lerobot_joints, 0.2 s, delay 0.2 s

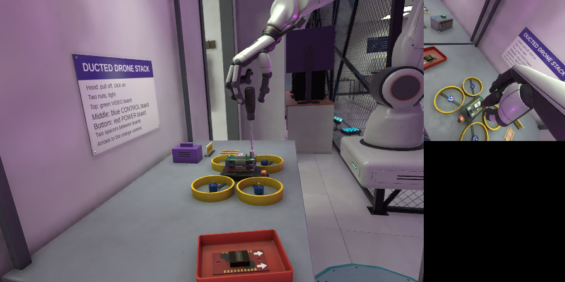R joints 1 -20 129 12 46 -52, 490 69 1144, 1 0 -100, 91 42 1, 47, tips 21 32 177, 34 100 178, 9 100 178, -14 57 94, -30 55 84. Torso joints 562. Base. Camera 383 887 1215, 28 -93 -25, -96 -27 -8
{"j1.pos": 1.1, "j2.pos": -20.4, "j3.pos": 128.8, "j4.pos": 12.2, "j5.pos": 45.9, "j6.pos": -52.2, "grip.pos": 34, "thumb_x.pos": 21.3, "thumb_y.pos": 32.4, "thumb_z.pos": 176.6, "index_x.pos": 34.0, "index_y.pos": 100.1, "index_z.pos": 177.9, "middle_x.pos": 8.7, "middle_y.pos": 100.5, "middle_z.pos": 178.0, "ring_x.pos": -13.9, "ring_y.pos": 57.3, "ring_z.pos": 93.9, "little_x.pos": -30.0, "little_y.pos": 55.2, "little_z.pos": 84.4, "t1.pos": 562.0, "forward.pos": 0.0, "left.pos": 0.0, "turn_left.pos": 0.0}

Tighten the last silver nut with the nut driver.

{"j1.pos": 7.4, "j2.pos": -13.1, "j3.pos": 122.8, "j4.pos": 21.7, "j5.pos": 62.5, "j6.pos": -91.4, "grip.pos": 34, "thumb_x.pos": 21.3, "thumb_y.pos": 32.2, "thumb_z.pos": 176.6, "index_x.pos": 34.0, "index_y.pos": 100.2, "index_z.pos": 177.9, "middle_x.pos": 8.6, "middle_y.pos": 100.9, "middle_z.pos": 178.0, "ring_x.pos": -14.1, "ring_y.pos": 57.6, "ring_z.pos": 93.5, "little_x.pos": -29.6, "little_y.pos": 55.1, "little_z.pos": 84.3, "t1.pos": 562.0, "forward.pos": 0.1, "left.pos": -0.2, "turn_left.pos": 0.0}
